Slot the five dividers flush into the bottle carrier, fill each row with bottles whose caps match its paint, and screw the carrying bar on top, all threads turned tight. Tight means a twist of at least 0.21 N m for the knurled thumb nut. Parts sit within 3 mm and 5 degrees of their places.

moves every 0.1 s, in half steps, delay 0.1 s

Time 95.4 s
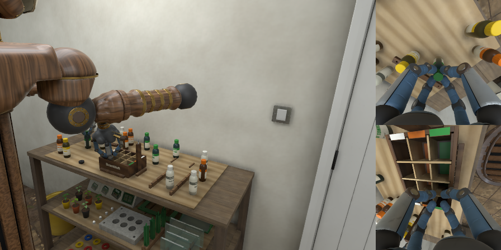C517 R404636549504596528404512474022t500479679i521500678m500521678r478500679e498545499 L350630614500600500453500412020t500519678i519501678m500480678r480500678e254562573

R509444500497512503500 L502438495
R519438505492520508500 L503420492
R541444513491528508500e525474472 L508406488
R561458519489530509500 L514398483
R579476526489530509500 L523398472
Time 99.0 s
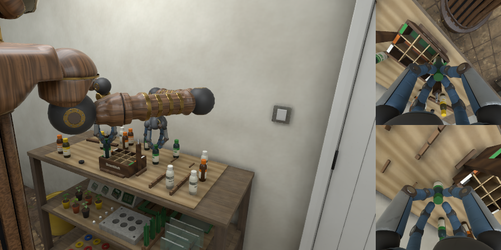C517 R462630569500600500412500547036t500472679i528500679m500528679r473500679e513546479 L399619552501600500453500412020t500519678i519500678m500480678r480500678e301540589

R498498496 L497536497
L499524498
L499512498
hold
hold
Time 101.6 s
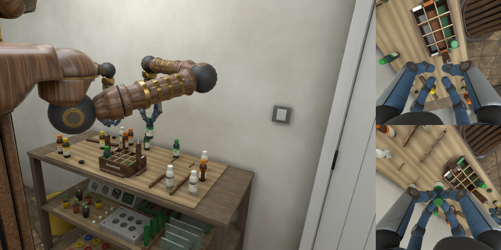C517 R453588560500600501412500547020t500480678i519500678m500519678r480500678e513523475 L399602577501600499498499400032t500526678i525500678m500475678r474500679e295530588

R433454433e497472493 L499524601503474501500
R430470430e496476495 L498528599503474501500
R433490431e497488499 L498528599503474501500
R440514439e500504504 L498526599504474498500
R455544452e500520511 L500526598504474498500
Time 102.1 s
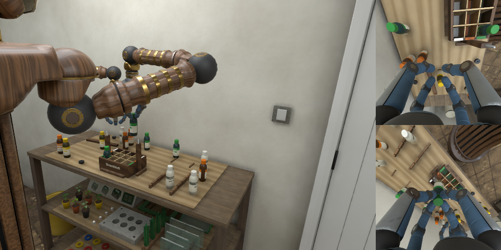C517 R435580542501600501412500547020t500480678i519500678m500519678r480500678e512514472 L398609606500600499524499403032t500526678i525500678m500475678r474500679e295534588

R468574466e506538513 L500528598503474501500
R482590479e506550515 L500528598503474501500
R492594491e506556515 L501526596504476500500
R498582495e505550511 L501520581504480500500
R498562496e505538507 L500516559504484500500
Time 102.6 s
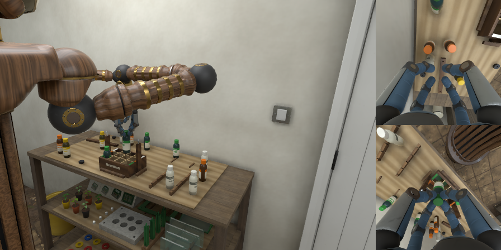C517 R429603536500600500412500547020t500480678i519500678m500519678r480500678e513523475 L398616634500600499547499412032t500526678i525500678m500475678r474500679e303539589

R498536496 L498508536504490498500
R500512496 L499502513504496498500
hold
hold
R499498498
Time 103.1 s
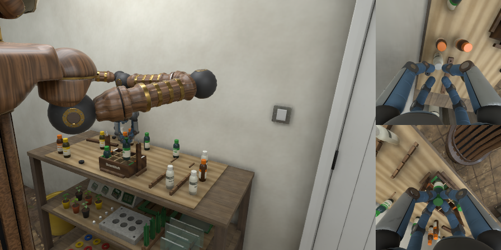C517 R429610536500600500412500547020t500480678i519500678m500519678r480500678e513528476 L398618641500600500553500415032t500526678i525500678m500475678r474500679e306541590

R499504498502500499500 L501512497t500502500i502500500m500498500r498500500
R499514498503500497500 L503534497
R499522498 L503544497
R499524498501500497500i483499490m500482489r520501488 L501540497
R499528498 L501530497
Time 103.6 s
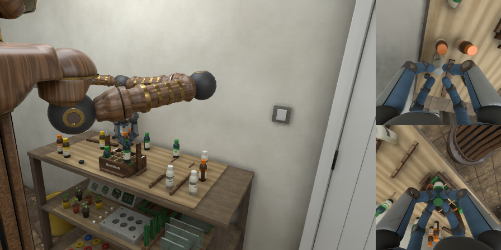C517 R429614536502600501412501547020t500480678i519500678m500519678r480500678e513530477 L399626641500600500553500415035t500528679i527500678m500473678r473500679e307545590

R498532496 L500524496
R498540496e499524507 L498516496
R499548498e499526507
R501544497 L499498498
R501532497
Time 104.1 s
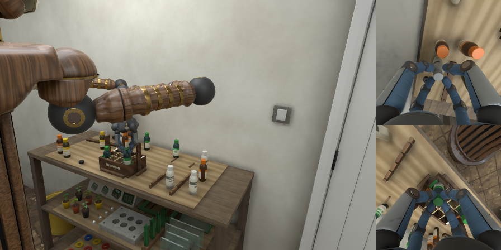C517 R429624536502600501412502547020t500480678i519500678m500519678r480500678e513536479 L399631640500600500553500415036t500528679i527500678m500473678r473500679e307548590

R499518498
R498506496
R500500496
hold
hold
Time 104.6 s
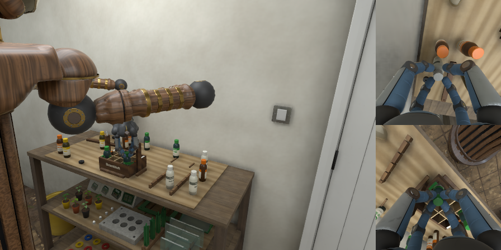C517 R429629536502600501412501547020t500480678i519500678m500519678r480500678e513539479 L399631640500600500553500415036t500528679i527500678m500473678r473500679e307548590

Rt500507497i491499496m500491496r510501495 Lt500495500i495500500m500505500r506500500
Rt500501500i499500500m500499500r501500500 Lt500489500i490500500m500510500r511500500
Rt500499500i501500500m500501500r499500500 Lt500489500i489500500m500511500r512500500
R499500498t500498499i502500499m500501499r499500499 Lt500499499i497500498m500503498r504500498
Rt500498499i502500499m500502499r499500499 Lt500497496i492500494m500509494r509500493
Rt500498500i502500500m500502500r498500500 Lt500491493i485500490m500516490r516500489
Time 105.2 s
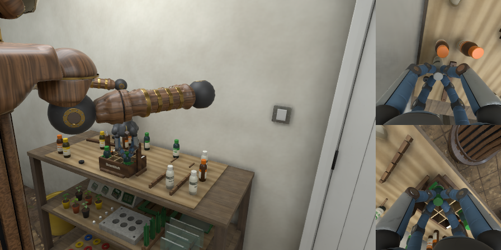C517 R429629536502600501412501547024t500478678i521500678m500521679r478500679e513539479 L398631640500600500553500415022t500520680i521500680m500478680r479500681e307548590

Rt500498500i502500500m500502500r498500500 Lt500488494i482500490m500518490r519499489
Rt500499500i502500500m500502500r498500500 Lt500489494
R499488498t500499500i502500500m500502500r498500500 L498488496
R499470498t500499501i502500501 L499472498
R501450497500502500500m500502501 L500450496500496500500
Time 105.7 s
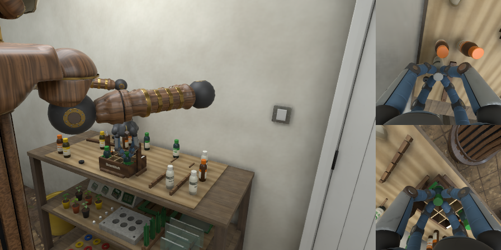C517 R429629536502600501412501547028t500476678i524500678m500524678r476500678e513539479 L399631640500600500553500415020t500520677i520500678m500480678r481500678e307547590

R505434496500504500500t500499501e500460491 L500430491500490500500
R513424490498508501500i501500500e506454480 L503414481500486500500
R525416482499510503500e513460464 L504406470500484500500
R543428474501510502500e526466440 L508408453498482501500
R563452466500512500500e531478427 L512420433498480501500
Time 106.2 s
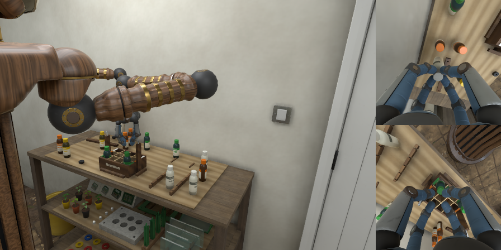C517 R432609535502600501415501552032t500474679i526500679m500526679r475500679e515527473 L399611637500600501561500421020t500519677i520500678m500480678r481500678e305536589

R578478459498512501500e536496414 L514440417498480501500
R585504456498510501500e538512407 L515462406498480501500
R587520455498510501500e533520407 L517480399498482501500
R587530455498508501500e526522410 L516498397498484501500
R585534456500508500500e522524407 L516510397498486501500
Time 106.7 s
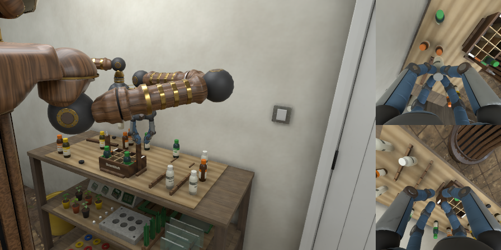C517 R453605524500600501420500561032t500474679i526500679m500526679r475500679e524526448 L403597614500600501575500434020t500519677i520500678m500480678r481500678e301527588

R583534455500508500500e516528412 L516514397498486501500i482499490m499517490r517500490
R581532456499508498500e511522416 L516516397497486499500
R579532456499508498500e506518423 L516518397497486499500
R567528464499506498500e504516435 L514520402498488501500
R551520473499506498500 L511522416498488501500
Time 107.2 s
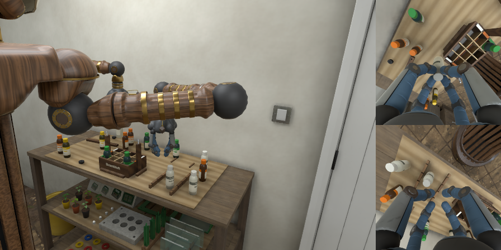C517 R477615512500600500425499566032t500474679i526500679m500526679r475500679e528533421 L408601586500600501584501445020t500519677i520500678m500480678r481500678e303526588

R532512484 L507530440497490499500
L503538466497492499500
R497498499 L498532486
R496496500500500500500 L497514497499498498500
hold
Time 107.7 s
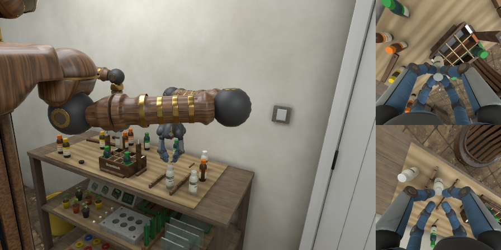C517 R485619508500600500427500568032t500474679i526500679m500526679r475500679e529535414 L410609572499600500588501452020t500519677i520500677m500480678r481500678e308528588

hold
L497498497
hold
hold
R494498501 L494500501
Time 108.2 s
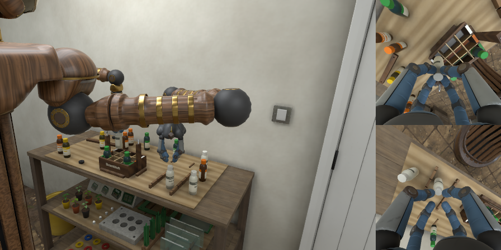C517 R485618507500600500427500568032t500474679i526500679m500526679r475500679e529535413 L410610571500600500588500453020t500519677i520500678m500480678r481500678e307529589

hold
L496498500
hold
hold
R497522499t500498500i502500500m500502500r498500500 L497508499
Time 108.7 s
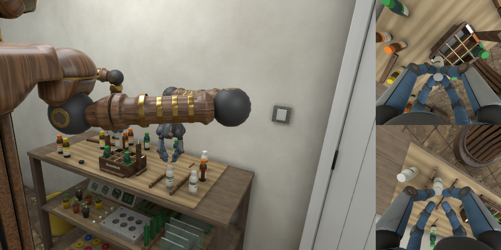C517 R485618508500600500427500568032t500474679i526500679m500526679r475500679e529535414 L410610572500600500588500453020t500519677i520500677m500480678r481500678e307529589

R497544499 L499518498502498499500
R500544500 L499524498
R499534498e502516510 L497524499e505522502
R497526497 L496530500e508530503
R496520500 L495538498e503528503
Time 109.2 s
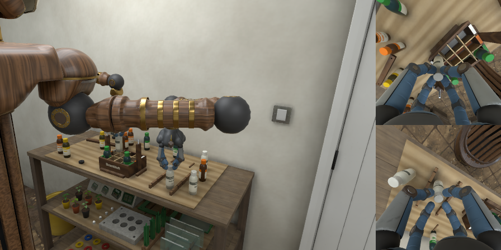C517 R485629508499600500427500568036t500473679i528500679m500528679r473500679e529540414 L410616572500600501589500453020t500519677i520500677m500480678r481500678e307532589

L497544497
R497502499 L497546499
L497536499
L497526499
L497512499
